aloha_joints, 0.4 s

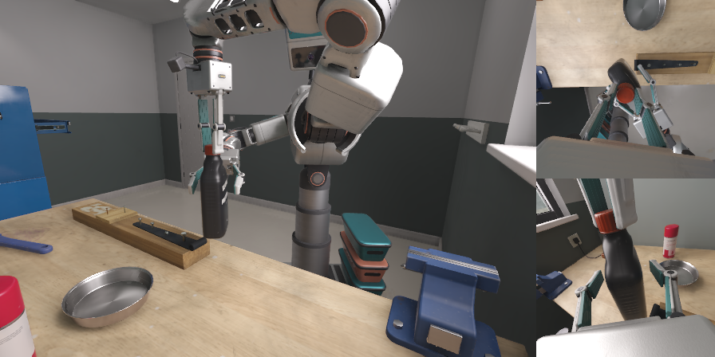R joints 72 -12 -89 90 -134 24 14, 333 404 214, -6 96 -26, 100 6 0, 98. L joints 3 116 23 126 -92 115 -129, 336 406 320, 0 0 -100, 73 -68 0, 36. Torso joints 335. Camera 179 1028 395, 3 -97 -24, -100 -4 1
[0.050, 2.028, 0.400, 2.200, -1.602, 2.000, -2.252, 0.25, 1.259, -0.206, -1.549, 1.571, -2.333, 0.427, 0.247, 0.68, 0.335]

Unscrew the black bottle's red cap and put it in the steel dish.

[0.051, 2.031, 0.403, 2.197, -1.598, 2.004, -2.255, 0.19, 1.258, -0.207, -1.549, 1.571, -2.333, 0.427, 0.246, 0.41, 0.335]
